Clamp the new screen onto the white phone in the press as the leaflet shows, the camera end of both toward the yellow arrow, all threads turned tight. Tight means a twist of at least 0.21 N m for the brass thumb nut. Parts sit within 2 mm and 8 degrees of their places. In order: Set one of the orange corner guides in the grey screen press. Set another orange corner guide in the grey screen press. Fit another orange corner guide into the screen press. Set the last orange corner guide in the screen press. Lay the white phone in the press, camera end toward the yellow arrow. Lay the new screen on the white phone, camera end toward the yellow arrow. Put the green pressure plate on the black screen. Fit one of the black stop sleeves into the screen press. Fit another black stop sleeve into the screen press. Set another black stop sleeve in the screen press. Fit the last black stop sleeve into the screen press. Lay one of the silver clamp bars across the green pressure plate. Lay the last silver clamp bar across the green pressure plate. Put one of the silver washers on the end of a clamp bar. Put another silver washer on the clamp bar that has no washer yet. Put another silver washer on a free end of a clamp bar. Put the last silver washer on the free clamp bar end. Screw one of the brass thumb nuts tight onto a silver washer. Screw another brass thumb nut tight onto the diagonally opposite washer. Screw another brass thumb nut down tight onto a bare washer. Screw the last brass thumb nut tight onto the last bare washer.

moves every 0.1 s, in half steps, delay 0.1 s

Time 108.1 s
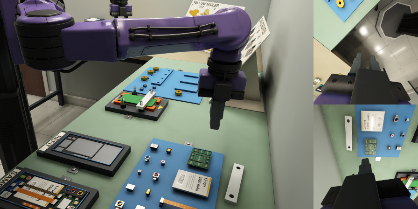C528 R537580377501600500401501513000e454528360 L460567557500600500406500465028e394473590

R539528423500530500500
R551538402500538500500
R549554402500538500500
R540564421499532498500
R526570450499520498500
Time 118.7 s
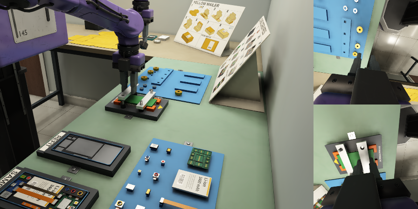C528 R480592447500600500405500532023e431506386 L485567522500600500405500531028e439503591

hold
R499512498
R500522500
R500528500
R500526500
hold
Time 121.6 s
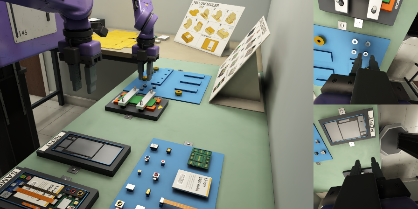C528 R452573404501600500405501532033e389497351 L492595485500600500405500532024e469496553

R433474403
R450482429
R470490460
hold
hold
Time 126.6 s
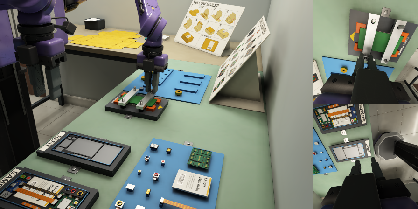C528 R438567384500600500405500532033e365506344 L499594453500600500405500533015e474500523

L500502500500500500504
hold
L500496500
L500492500
L503492497
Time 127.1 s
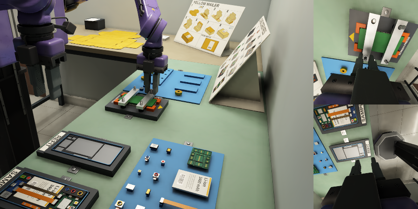C528 R438567384500600500405500532033e365506344 L499594453500600500405500533019e474500523

L504496494
L504504494
L503508497
L501508504
L504504509
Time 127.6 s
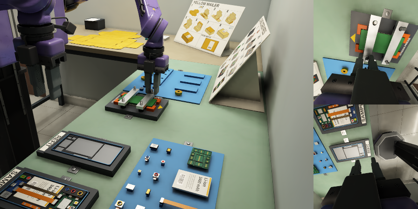C528 R438567384500600500405500532033e365506344 L499594452500600500405500533019e474501522

hold
hold
L499502498
L497502493
hold
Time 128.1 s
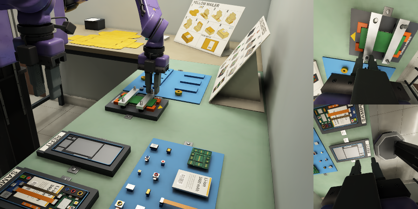C528 R438567384500600500405500532033e365506344 L500594453500600500405500533019e474501523

hold
L499502496
hold
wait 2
L500482506
L498464518500500500505e496482529
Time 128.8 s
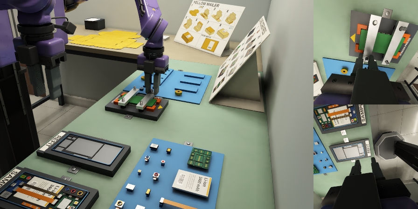C528 R438567384500600500405500532033e365506344 L499594452500600500405500533019e474501522

L498456552
L496466585
L495490607
L495516605e492496591
L497538576
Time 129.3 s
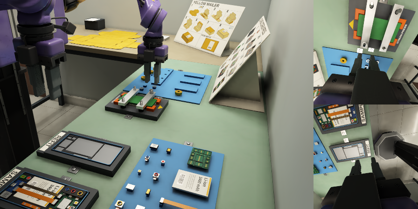C528 R438567384500600500405500532033e365506344 L499588464501600500405501533024e472496534

L497548544
L498536518
hold
hold
hold
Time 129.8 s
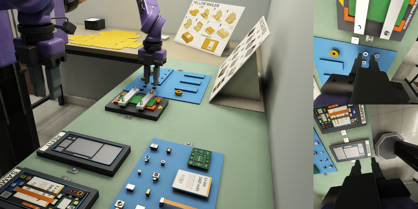C528 R438567384500600500405500532033e365506344 L498595474500600500405500533024e472498541

L500500500
hold
L502508499
L500520500
L501530502
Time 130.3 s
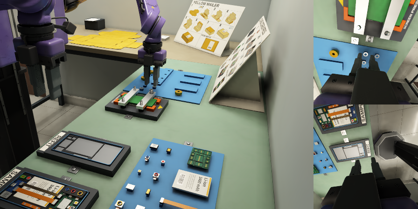C528 R438567384500600500405500532033e365506344 L498596474500600500405500533024e472498541

L501532502
L500528500
L500518500
hold
hold
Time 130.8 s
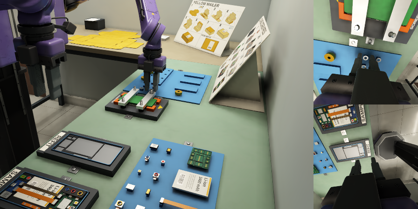C528 R438567384500600500405500532033e365506344 L498602474500600500405500533024e474501540

hold
L500500500498500501476
hold
hold
hold
hold
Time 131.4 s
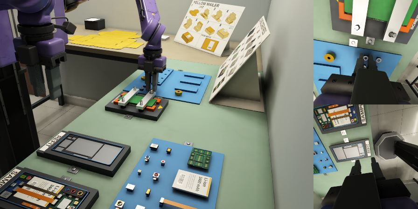C528 R438567384500600500405500532033e365506344 L498602474500600499405500533015e474501540

hold
L500476500
L499452498e490480514
L492426486e486468509
L480420469e485464495
L461438436e489466459
L443466406e495476425
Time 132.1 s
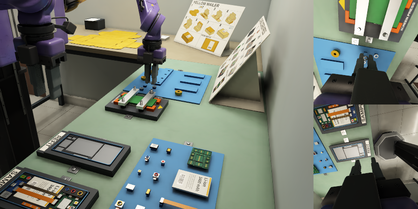C528 R438567384500600500405500532033e365506344 L497592472500600499405500533015e472496541

L432486382e496486399
L426496372e494494389
L424500373e489502387
R500498500 L427502380e486506394
L443508406e487512415
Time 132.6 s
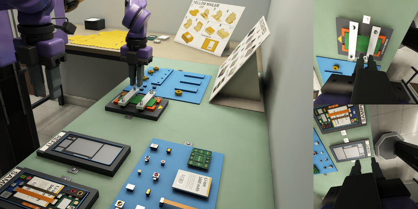C528 R438567384500600500405500532033e365506344 L484587449500600500405500533015e470493522

L461514436
L481512467
hold
hold
L500500500
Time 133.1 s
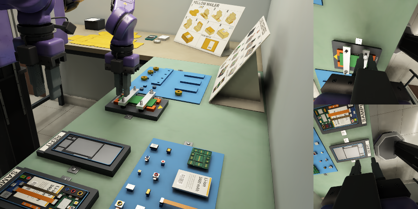C528 R438567384500600500405500532033e365506344 L476589435500600500405500533015e468495509

hold
hold
L500504500
L500510500
L498516501
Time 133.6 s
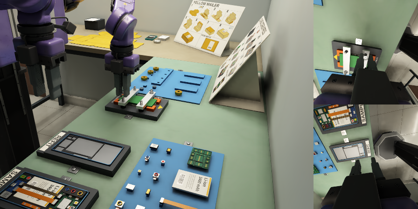C528 R438567384500600500405500532033e365506344 L476590435500600500405500533015e468495509

L498520501
L500516500
hold
hold
hold
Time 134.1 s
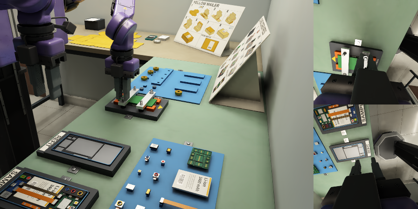C528 R438567384500600500405500532033e365506344 L476593435500600500405500533015e469496508

hold
L498506501
L500512500
L501514502502500499500
L500508500502500499510
L500502500500500500504
hold
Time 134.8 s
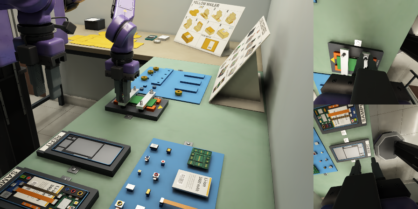C528 R438567384500600500405500532033e365506344 L476595435500600500405500533022e469497507

L501496502
L500492500
L501492497
L503496492
L504504494
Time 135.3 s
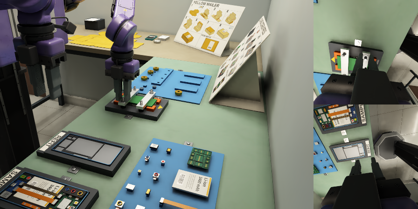C528 R438567384500600500405500532033e365506344 L476594435500600500405500533019e469497508

L503508497
L504508505
L504504509
L504502511
L503502507
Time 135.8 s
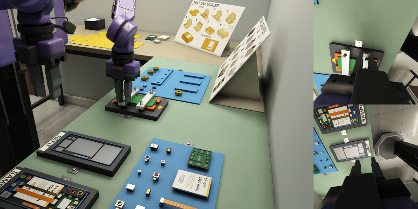C528 R438567384500600500405500532033e365506344 L476594435500600500405500533019e469498507

L499502498
L497502493
L496502491
hold
hold
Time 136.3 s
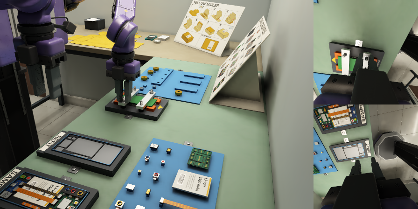C528 R438567384500600500405500532033e365506344 L476594435500600500406500533019e469497507

hold
hold
L502482506
L506466515500500500505e501482525
L515456546e505474554
L521464578e508472578
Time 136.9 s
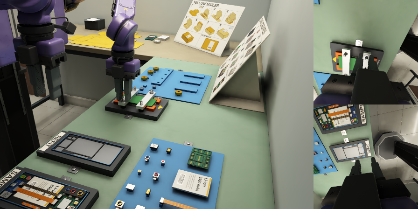C528 R438567384500600500405500532033e365506344 L477592435500600500405500533020e469496508

L531478610e508474602
L537490627e507480615
L541498636e502488623
L539502637e497496623
L534514624e494506609
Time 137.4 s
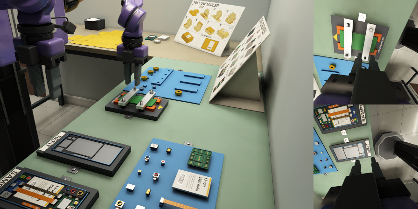C528 R438567384500600500405500532033e365506344 L483587457500600499405500533024e470491529

L529528605e496516585
L521542571e502520551
L511546541e508522521
L504536516
hold
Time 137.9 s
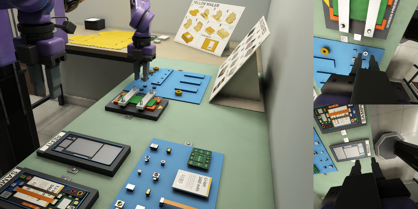C528 R438567384500600500405500532033e365506344 L489593476500600499406500533024e470494546

hold
hold
hold
L500514500
L500526500
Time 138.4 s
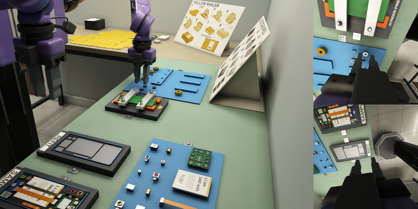C528 R438567384500600500405500532033e365506344 L489596477500600500405500533024e471495545

L501534502
L501530502
L501522502
L500512500
hold
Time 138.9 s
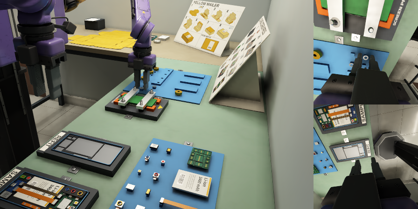C528 R438567384500600500405500532033e365506344 L489601477500600500406500533024e472498543

hold
hold
L500500500500500500476
hold
hold
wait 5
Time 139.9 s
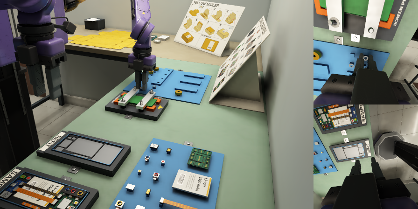C528 R438567384500600500405500532033e365506344 L489602477500600500405500533015e472498543

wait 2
L500474500
L501450497
L500426483e483470506
L500420460e486470486
L502440420e498480443
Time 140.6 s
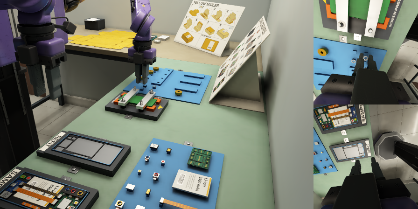C528 R438567384500600500405500532033e365506344 L489594476500600500405500533015e470495544

L505466383e510498402
L506488357500500500500e513514375
L506498346e509528366
L506500346e500534365
L503502356e493540374
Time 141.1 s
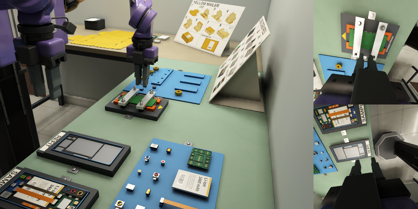C528 R439567384500600500405500532033e365506344 L490587450500600501405499533015e471494525

L501508384e490540399
L502514420
L503512456
hold
hold
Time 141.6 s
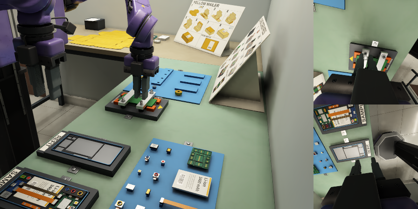C528 R438567384500600500405500532033e365506344 L491589430500600500405500533015e470502505

hold
hold
L500506500
L501510502
L501516502
L501518502
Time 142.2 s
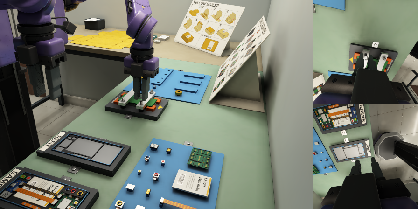C528 R438567384500600500405500532033e365506344 L491590430500600500405500533015e470502505

L500516500
hold
hold
hold
hold
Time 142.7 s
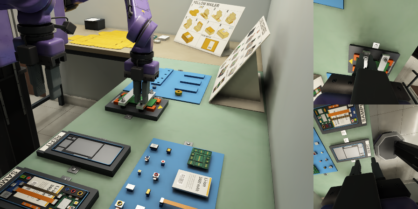C528 R438567384500600500405500532033e365506344 L491593430500600500405500533015e470504504

L498506501
L500514500
hold
L500508500500500500510
L500502500500500500504
hold
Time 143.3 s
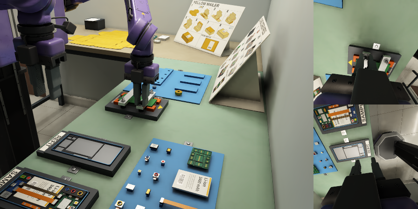C528 R438567384500600500405500532033e365506344 L491594430500600500405500533025e470504504

L500496500
L500492500
L503492497
L504496494
L504502494
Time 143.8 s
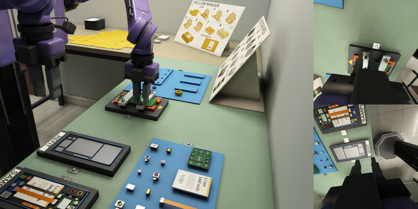C528 R438567384500600500405500532033e365506344 L491594430500600500405500533019e470504504

L501508497
L501508504
L504504509
L504502509
hold
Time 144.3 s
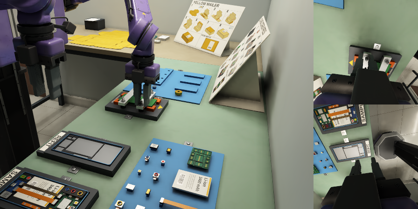C528 R438567384500600500405500532033e365506344 L492594430500600500405500533019e470505503

L499502498
L497502493
L496502491
hold
hold
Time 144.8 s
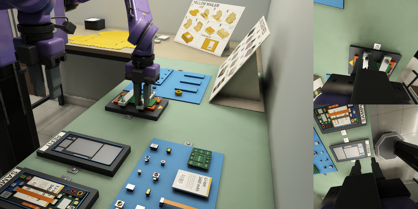C528 R438567384500600500405500532033e365506344 L492594430500600500405500533019e470505503

hold
hold
L501480508
L504460522500500500505
L513454562e510462565
L519466602e515460597
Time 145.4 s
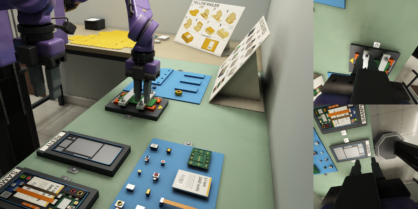C528 R438567384500600500405500532033e365506344 L492591431500600500405500533019e470503504

L526482636e517466624
L528492654500500500500e510470635
L529498660e502480640
L529502660e493488640
L525510651e488500626
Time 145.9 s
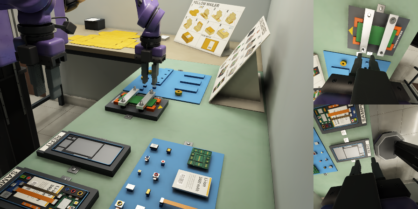C528 R439567384500600500405500532033e365506344 L497587460501600499405501533024e472496529

L522522633e487510607
L516540594
L510552556
L505542524
hold
